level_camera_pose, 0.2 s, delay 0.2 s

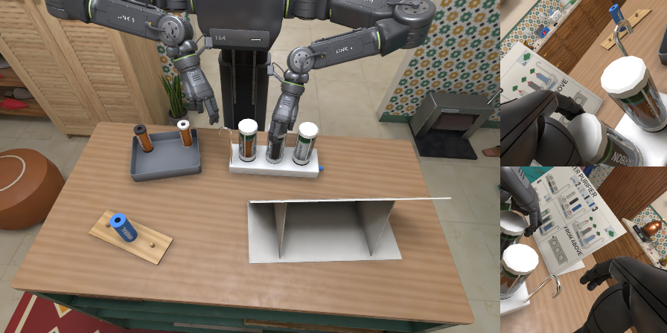R -108 527 574, 0 100 0, 52 0 -86, 70, tips 13 -2 105, 20 80 106, 6 80 106, -8 34 55, -18 33 50. L 91 611 585, 0 100 2, 37 -2 93, 62, tips 13 -2 105, 20 -76 105, 6 -77 106, -9 -34 55, -18 -33 49. Base. Camera 775, 1 80 59, 100 -2 0
R473632394500600500552500414070t500500500i500500500m500500500r500500500l500500500 L523653396500600502537498593062t500500500i500500500m500500500r500500500l500500500 B500500500

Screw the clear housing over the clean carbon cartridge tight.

R473632393500600500552500414070t500499500 L522653396498600501467499594062l501500501
